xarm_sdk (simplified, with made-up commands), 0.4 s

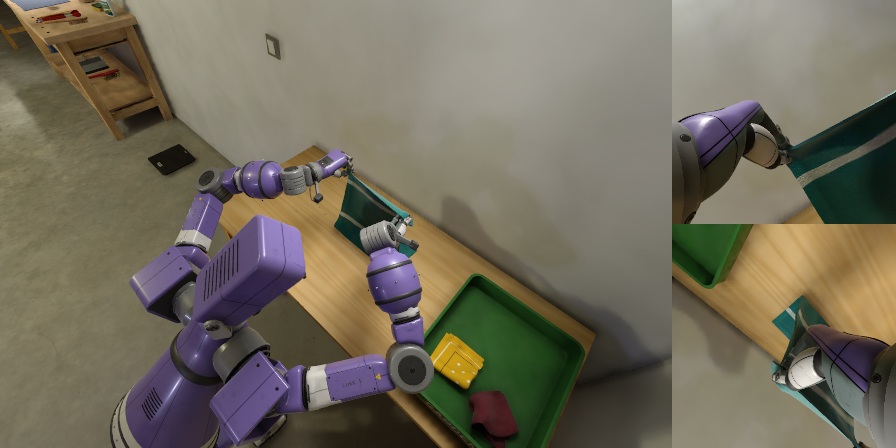R 671 -131 1071, 98 18 -6, -6 2 -100, 0, tips 21 43 124, 16 55 126, 4 44 124, -13 47 122. L 683 118 1099, 68 -6 -73, -73 6 -68, 0, tips 13 -39 125, 21 -52 126, 5 -51 126, -13 -47 122. Base. Camera 100 -363 1778, 46 41 -79, 70 -71 3
right.set_servo_cartesian([671.3, -131.1, 1071.5, -93.2, 1.8, -79.6])
right.set_gripper_position(0)
right.move_thumb(21.5, 43.5, 123.9)
right.move_index(16.0, 55.4, 126.3)
right.move_middle(4.4, 44.4, 123.6)
right.move_ring(-12.8, 46.9, 121.5)
left.set_servo_cartesian([682.6, 117.6, 1098.8, -136.8, 0.0, -94.8])
left.set_gripper_position(0)
left.move_thumb(13.1, -38.9, 124.9)
left.move_index(21.0, -52.4, 126.2)
left.move_middle(4.9, -51.2, 125.9)
left.move_ring(-12.7, -47.4, 122.0)
base.move(0.0, 0.0, 0.0)

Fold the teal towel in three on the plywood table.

right.set_servo_cartesian([740.9, -131.6, 1001.5, -96.7, 1.9, -79.6])
right.move_thumb(17.8, 68.0, 112.3)
right.move_index(19.0, 35.9, 119.2)
right.move_middle(4.9, 39.5, 120.7)
right.move_ring(-12.7, 46.4, 121.2)
left.set_servo_cartesian([751.6, 118.4, 1028.0, -140.9, 0.0, -94.9])
left.move_thumb(18.6, -67.1, 112.5)
left.move_index(18.7, -33.2, 118.2)
left.move_middle(5.0, -42.3, 121.2)
left.move_ring(-12.7, -48.1, 122.0)
base.move(0.0, 0.2, 0.0)
